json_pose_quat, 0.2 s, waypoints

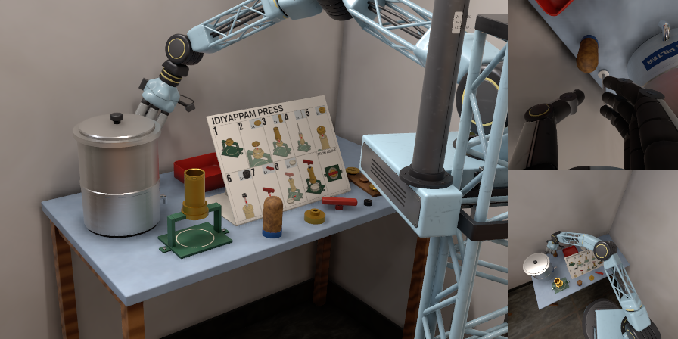R 751 677 173, 7 46 -88, -99 14 0, 30, tips 0 -28 176, 30 25 178, 0 26 178, -30 25 178. Camera -955 686 768, 90 -18 -38, -19 -98 3
{"arm": {"position": [0.751, 0.677, 0.173], "rotation": [0.183, -0.636, 0.733, 0.156], "gripper": 0.030, "thumb": [0.000, -0.028, 0.176], "index": [0.030, 0.025, 0.178], "middle": [0.000, 0.026, 0.178], "ring": [-0.030, 0.025, 0.178]}}

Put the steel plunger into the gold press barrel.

{"arm": {"position": [0.749, 0.680, 0.172], "rotation": [0.182, -0.641, 0.729, 0.157], "gripper": 0.029, "thumb": [0.000, -0.026, 0.176], "index": [0.030, 0.024, 0.178], "middle": [0.000, 0.024, 0.178], "ring": [-0.030, 0.024, 0.178]}}
